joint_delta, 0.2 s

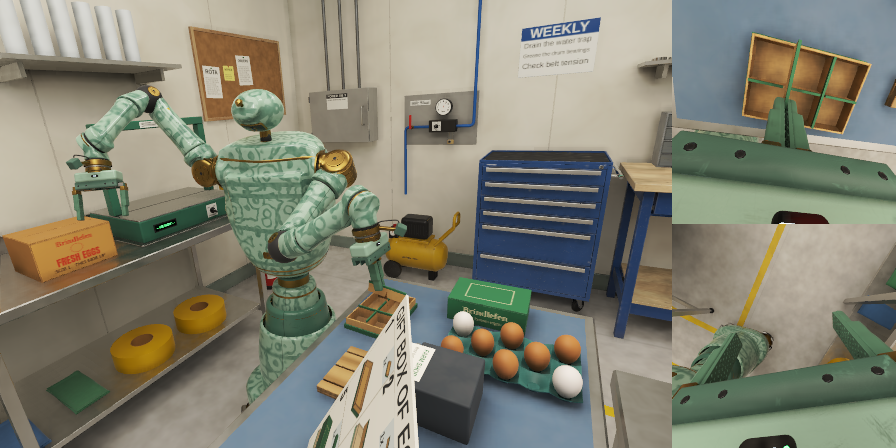R joints 10 146 -10 119 162 -50 172, 436 -364 247, 29 15 -94, 43 -90 -1, 110. L joints 60 -24 54 126 60 143 -65, 390 425 72, 7 21 -98, 96 -29 0, 2. Torso joints 278. Base. Camera 1186 586 501, -90 -30 -31, -30 95 -6

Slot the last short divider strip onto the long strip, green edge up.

L478501493499519502514498 B500500500
